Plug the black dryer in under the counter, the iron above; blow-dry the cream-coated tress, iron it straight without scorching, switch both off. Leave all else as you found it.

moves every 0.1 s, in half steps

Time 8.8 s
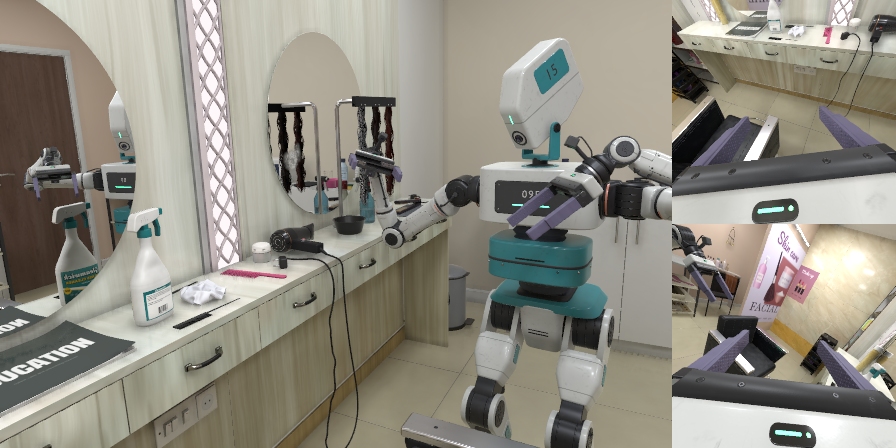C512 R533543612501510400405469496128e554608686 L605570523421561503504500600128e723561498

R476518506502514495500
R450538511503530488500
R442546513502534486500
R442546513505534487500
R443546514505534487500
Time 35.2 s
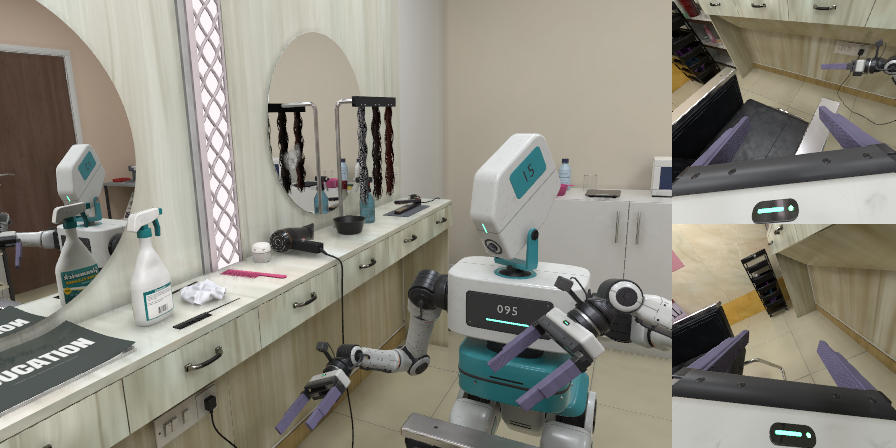C512 R471687516447531421437547561128e558696617 L578631462421561495493500600128e698622450

R511494491
hold
R500500500
hold
R500500500
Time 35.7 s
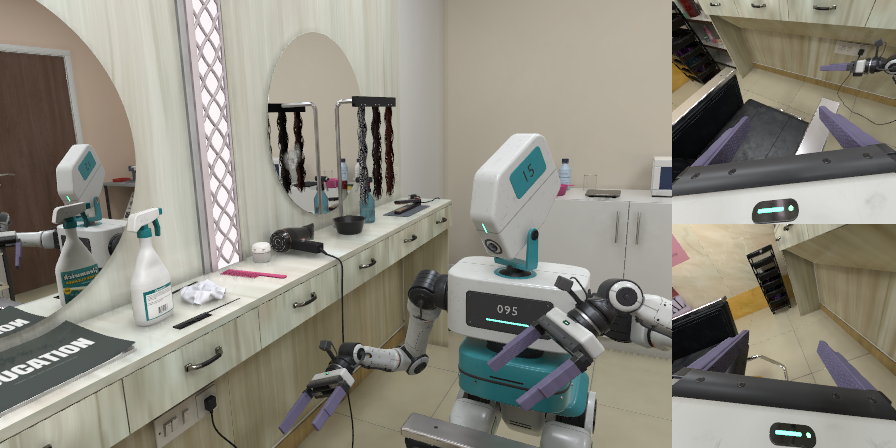C512 R473686515448531420435546560128e557695617 L578631462421561495493500600128e698622450

R500498500 L498498501
R500492500e498492501 L498494501e500492500
R500486500e498484501 L500486500e503484501
R500480500e498476501 L502478499e503478501
R500474500e500470500 L500472500e500472500
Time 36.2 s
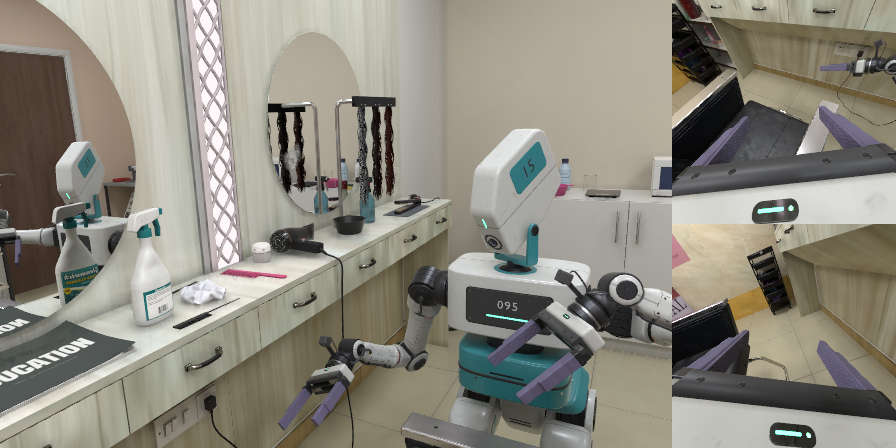C512 R473682515448531420435546560128e557693617 L578627462421561495493500600128e698619450

R500466500e500464500 L500466500e500466500
R500460500e499462498 L500460500e500460500
R500454500e497462497 L500454500e497458499
R500450500e494462496 L500452500e497458499
R500456500e497462499 L500456500e500460500
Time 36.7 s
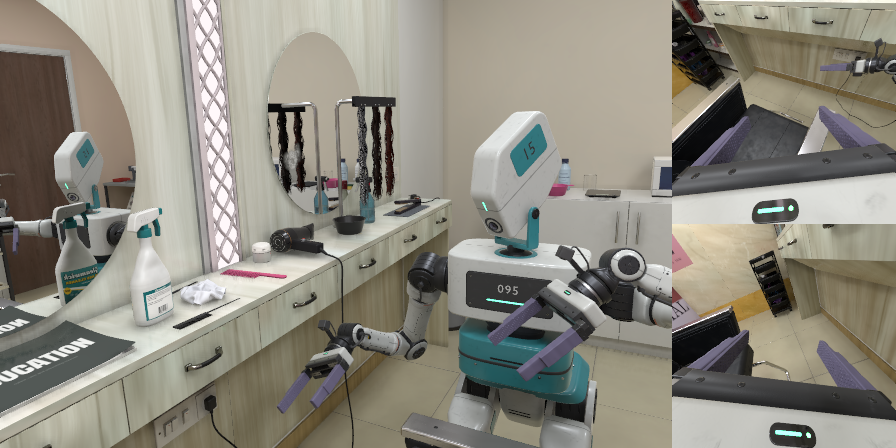C512 R473670515448531420435546560128e556682617 L578615462421561495493500600128e697608450

R500462500e500460500 L500462500e500462500
R500460500e500460500 L500460500e500460500
R500458500e499460498 L500458500e500460500
R500462500e500460500 L500462500e500460500
R500462500e500460500 L500462500e500462500
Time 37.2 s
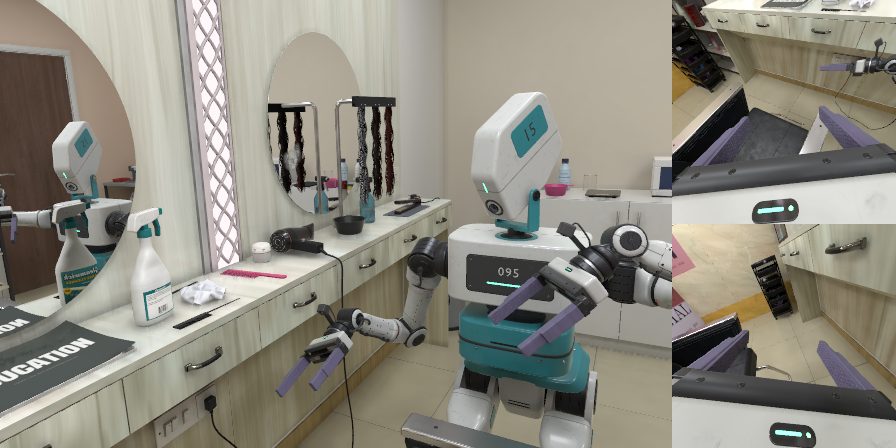C512 R473660515448531420435546560128e556672617 L578604462421561495493500600128e697597450

R500462500e500460500 L500462500e500462500
R500458500e499460498 L500460500e500460500
R500460500e500460500 L500460500e500460500
R500462500e500460500 L500460500e500460500
R500464500e500460500 L500462500e500462500
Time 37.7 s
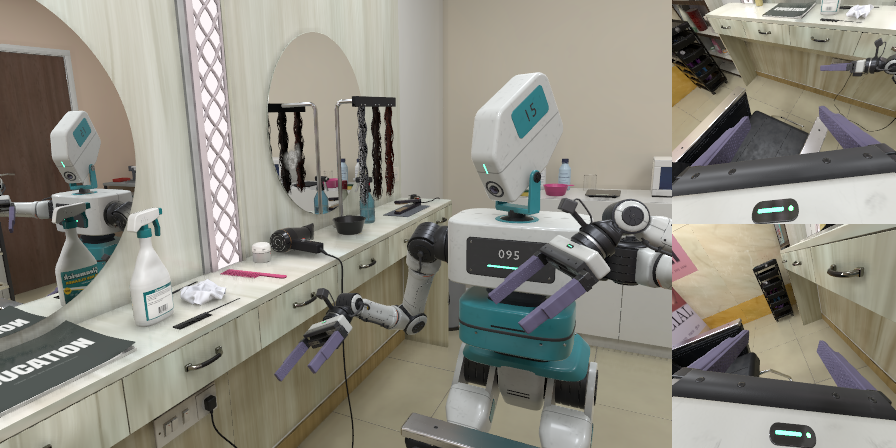C512 R473649515448531420435546560128e556661617 L578593462421561495493500600128e697586450

R500462500e500460500 L500462500e500462500
R500458500e499460498 L500458500e500460500
R500458500e499460498 L500458500e500458500
R500460500e500460500 L500460500e500460500
R500462500e500460500 L500462500e500460500
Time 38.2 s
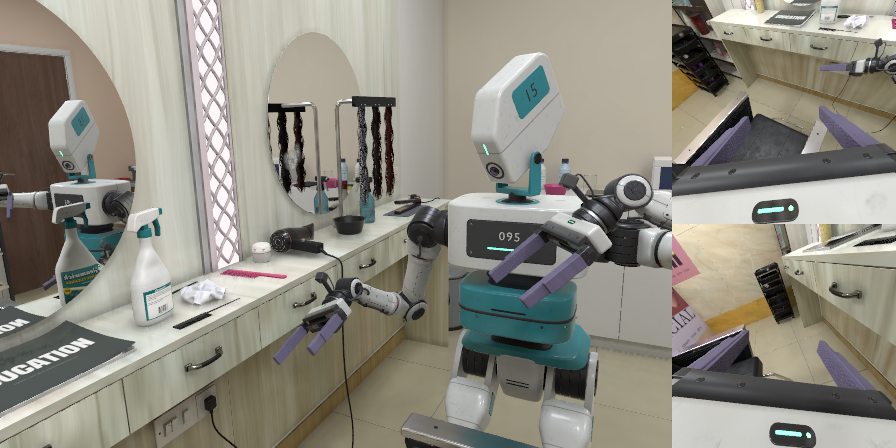C512 R473639515448531420435546560128e556650617 L578583462421561495493500600128e697575450

R500462500e500460500 L500462500e500460500
R500462500e500460500 L500462500e500460500
R500462500e500460500 L500462500e500462500
R500458500e499460498 L500460500e500460500
R500460500e500460500 L500460500e500460500
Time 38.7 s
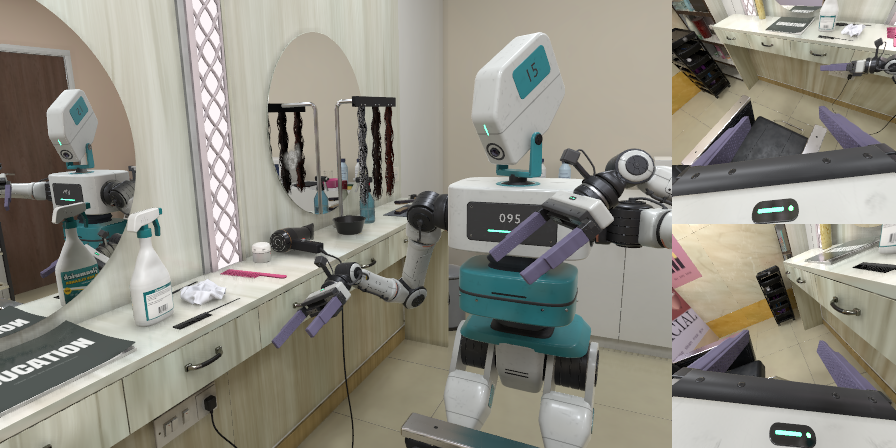C512 R473627515448531420435546560128e556639617 L578571462421561495493500600128e697564450

R500462500e500460500 L500462500e500460500
R500462500e500460500 L500460500e500460500
R500458500e499460498 L500458500e500460500
R500458500e499460498 L500458500e500460500
R500460500e500460500 L500462500e500460500
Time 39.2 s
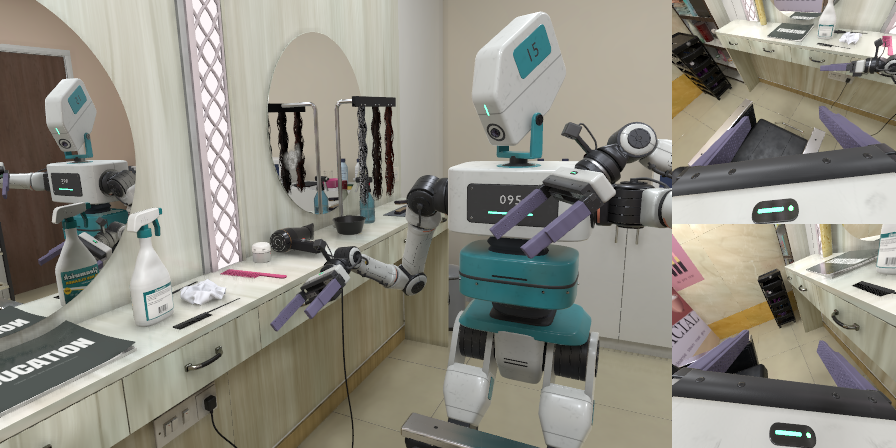C512 R473616515448531420435546560128e556628617 L578560462421561495493500600128e697553450

R500462500e500460500 L500462500e500460500
R500462500e500460500 L500460500e500460500
R500460500e500460500 L500460500e500460500
R500462500e500460500 L500462500e500462500
R500462500e500460500 L500462500e500462500
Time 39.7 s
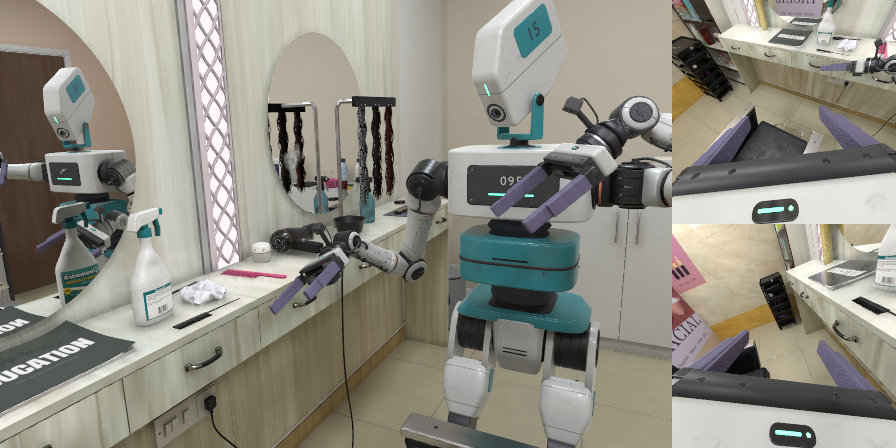C512 R473605515448531420435546560128e556617617 L578550462421561495493500600128e697542450

R500460500e500460500 L500460500e500460500
R500460500e500460500 L500460500e500460500
R500466500e503460501 L500466500e503462501
R500474500e505460502 L500474500e505466502
R500480500e504470500 L500480500e503476501
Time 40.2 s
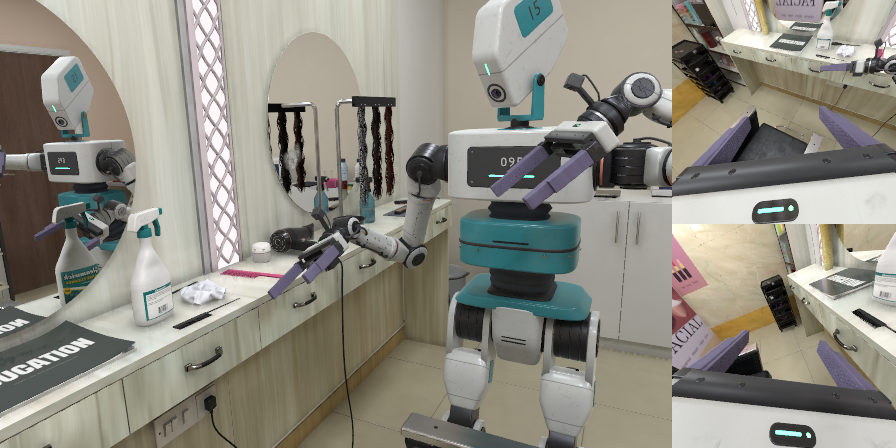C512 R473596515448531420435546560128e557606617 L578541462421561494493500600128e698532450

R500486500e502484499 L500488500e500486500
L500494500
hold
hold
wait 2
B499500500
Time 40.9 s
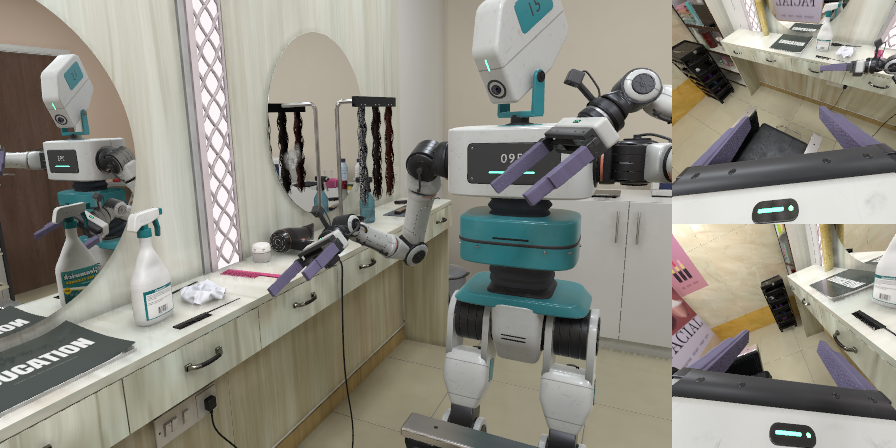C512 R473595515448531420435546560128e557604617 L578540462421561495493500600128e698530450

B495500499
B490500499
B484500498
B478500497
B472500496
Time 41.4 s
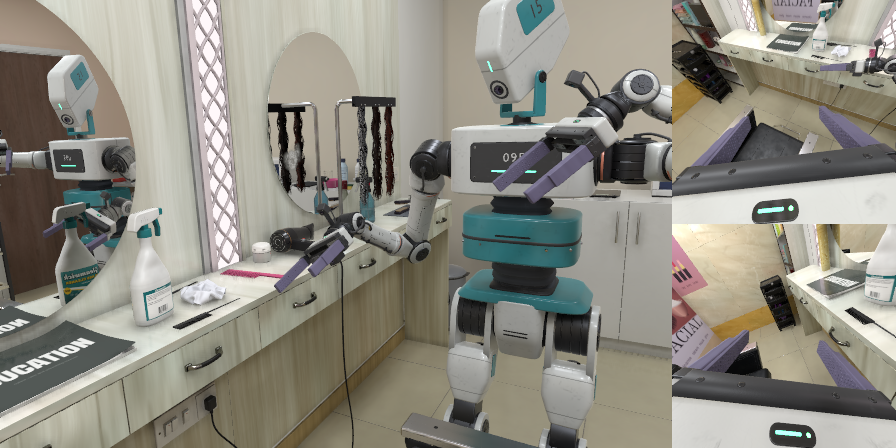C512 R477595523447531421435546561128e561604623 L582540469421561495494500600128e700530455

B466500496
B461500495
B457500495
B452500494
B448501493
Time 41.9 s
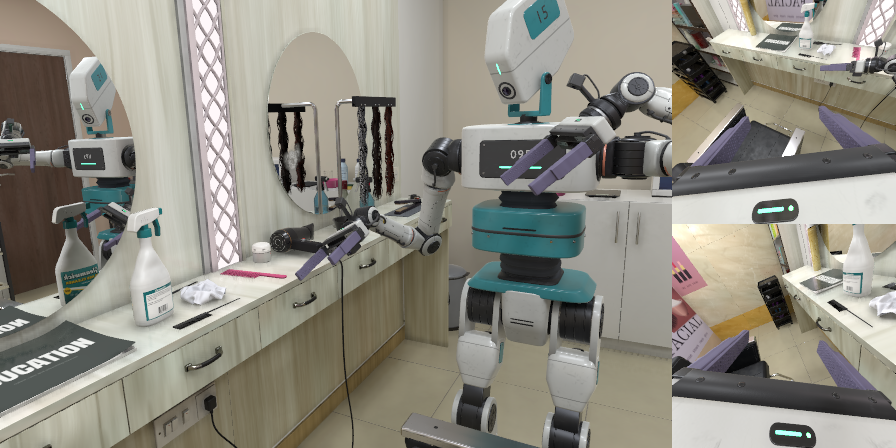C512 R488595546446531422437546562128e573604643 L592540490421561497496500600128e710530473

B444501493
B440500493
B436500492
B434501491
B432501491
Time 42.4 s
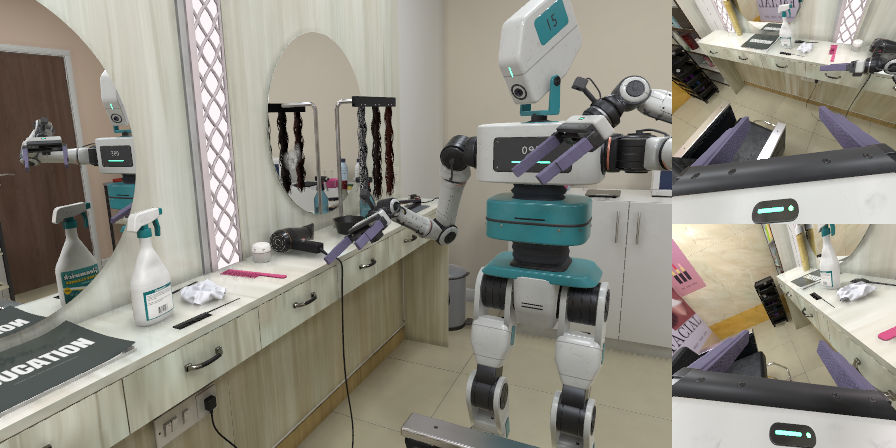C512 R506595579443531424438546564128e593604673 L608539521421561499499500600128e725530498

R502500499 B430501491
B428500491
B427500491
B427501491
B427501490
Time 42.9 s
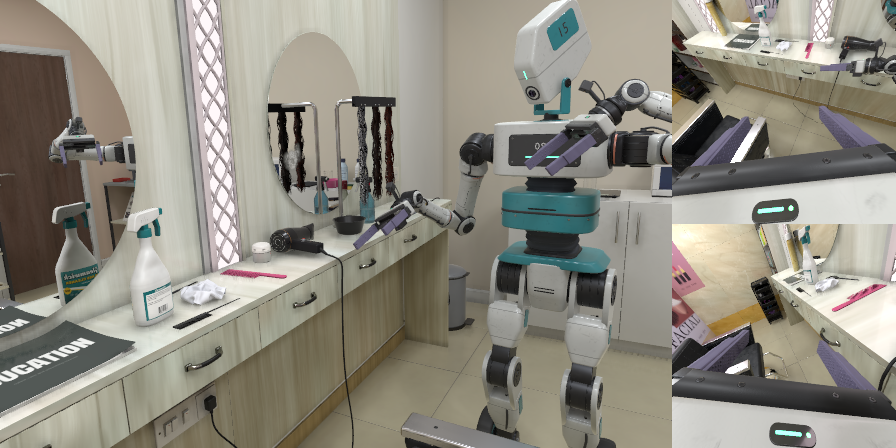C512 R528595617441531426441546566128e618604707 L628539555421561502502500600128e744530528

B428501490
B429500491
B430500492
B431501492
B434501491
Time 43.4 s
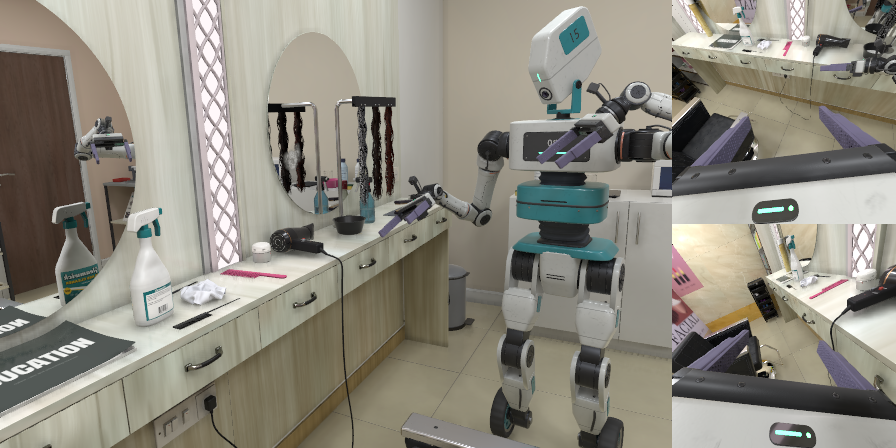C512 R550595653438531428443546568128e644604740 L648539588421561505506500600128e763530557

B437500491
B441500492
B444500493
B448501494
B453501494
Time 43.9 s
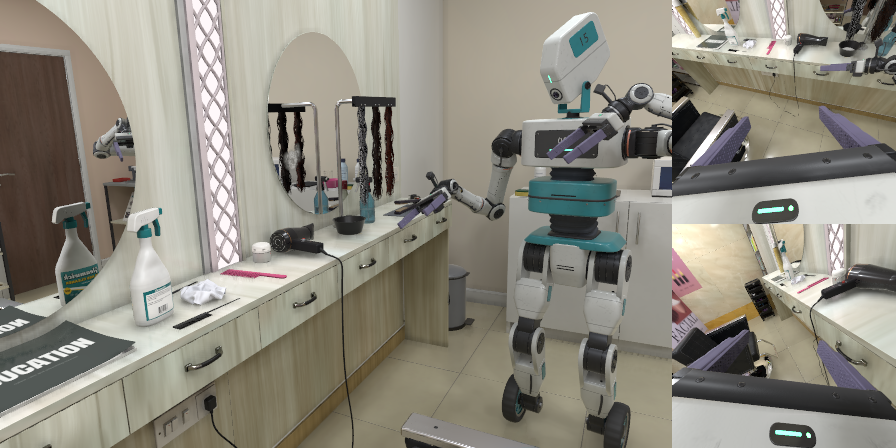C512 R569595682436531429445546570128e666604767 L665539613421561507509500600128e780530581

B458500495
B463500495
B467500496
B473500496
B479500497
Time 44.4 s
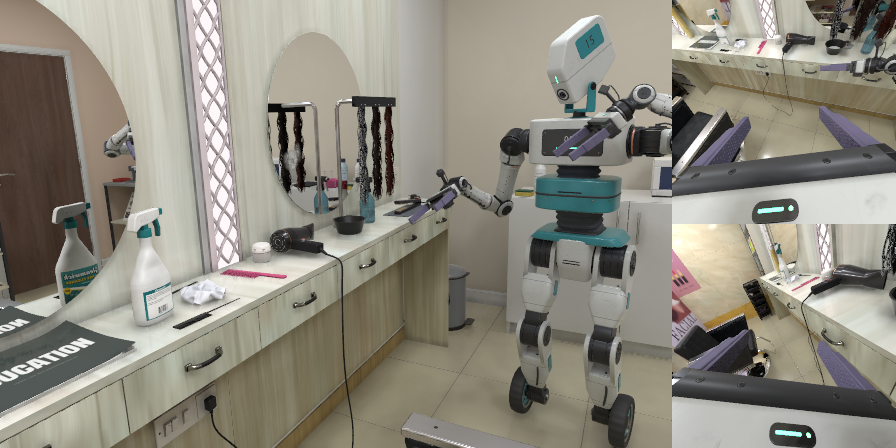C512 R581595698435531430446546571128e680604783 L675539628421561508510500599128e790530594

B485500498
B490500499
hold
B500500496
B502500489
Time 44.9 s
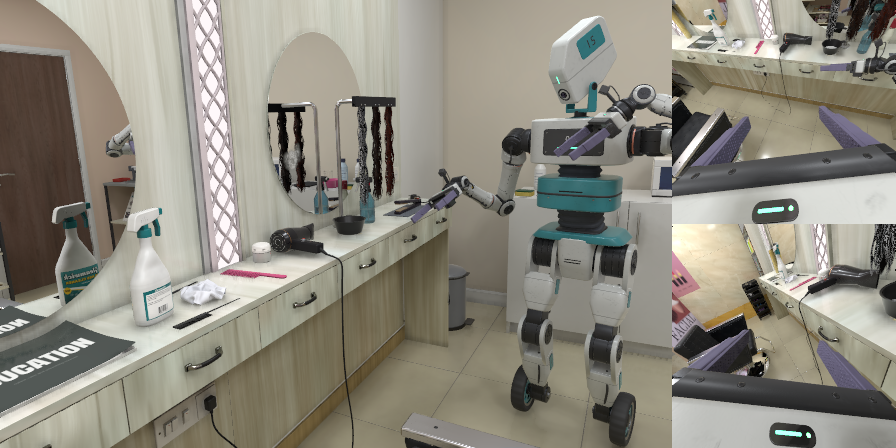C512 R582595702434531431447546571128e683604787 L676539631421561509511500599128e792530597

B503500480
R501500502 B505500471
R499500503 L498500501 B506500463
B507500456
B508499450
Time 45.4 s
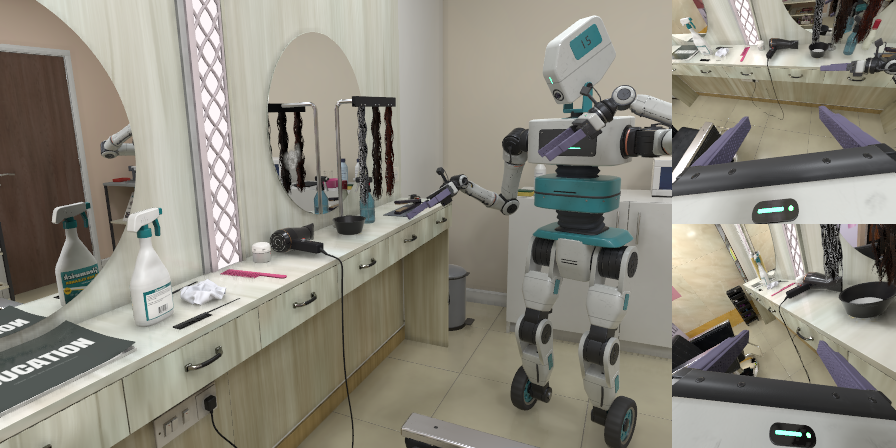C512 R579595718427531439455546577128e690604791 L664540637423561518523500597128e775530590

R501500502 B509499443
B510499437
B511500432
B511500428
L498500501 B512499425
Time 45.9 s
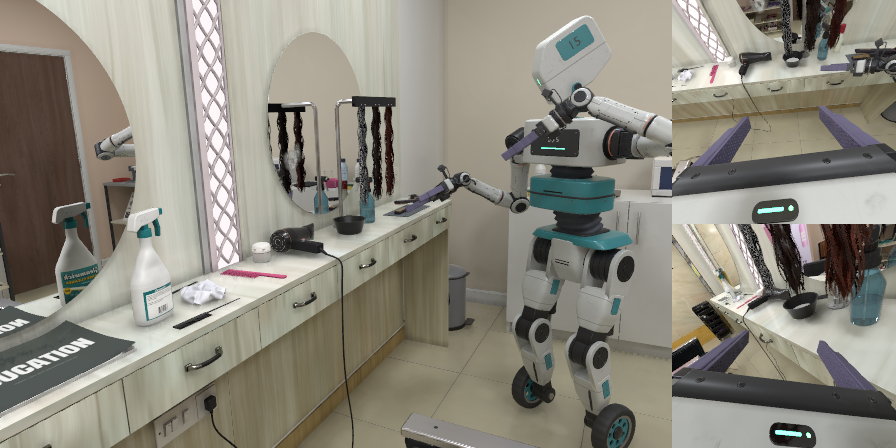C512 R580595757413531461478546586128e704604797 L639539656431561538548500588128e737530581

B513499422
R499500503 B513499420
B513499418
B513499418
B513499419
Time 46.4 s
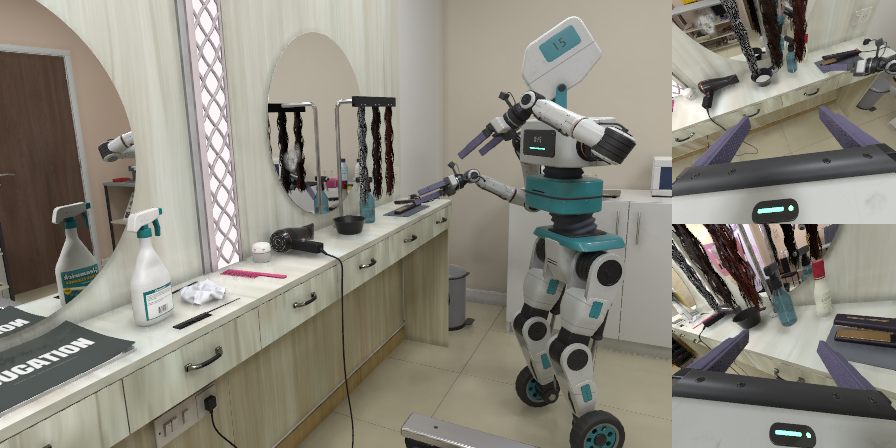C512 R592595800406531489505546589128e723604800 L618539685446561557573500569128e689530583

B513499421
B512499423
B512499426
B511499430
B511499435
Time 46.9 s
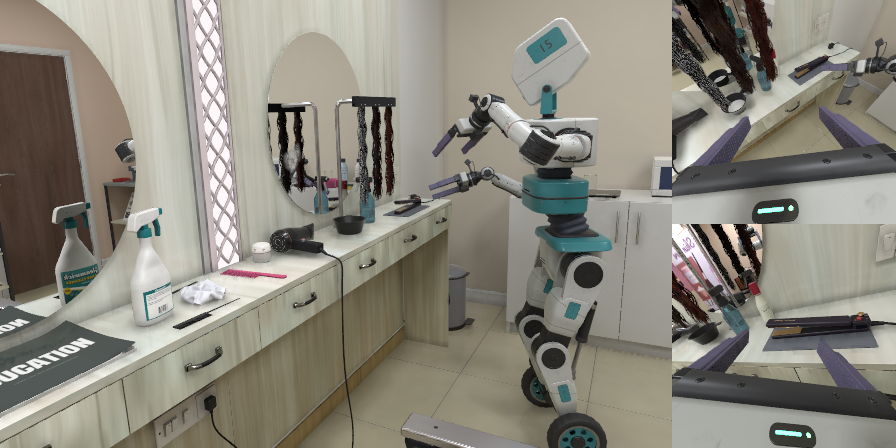C512 R615595833406531516530546584128e740604796 L607540716464561570589500545128e646530599

L502500499 B510500440
R499500498 B508500446
B507500453
R500500500 B506499460
R498500501 L499500498 B505500468
